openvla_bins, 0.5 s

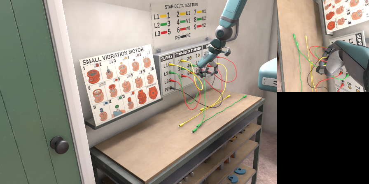R 365 -81 1180, 38 77 52, -92 23 32, 10, tips 18 29 107, 18 65 108, 6 44 75. Camera 1472, -9 -94 -33

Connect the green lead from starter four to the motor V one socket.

107 217 113 105 177 201 27 128 128 128 128 128 128 128 128 128
